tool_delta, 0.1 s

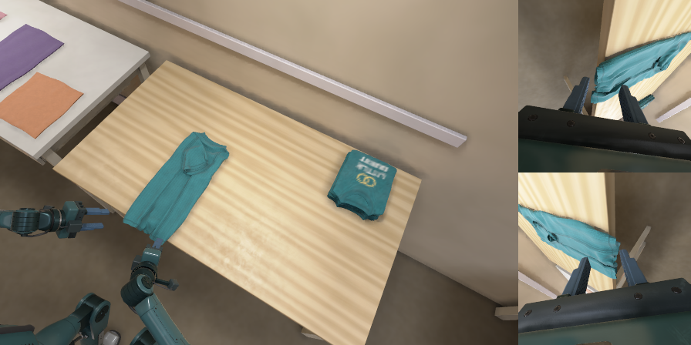R -300 961 216, -8 74 66, -29 62 -73, 48. L -500 961 317, 61 74 28, 45 -62 65, 48. Base. Camera 1844, 3 89 46, 100 -3 0

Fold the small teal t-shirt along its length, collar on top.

R499510523517496501500 L497491523483495499500 B500500500
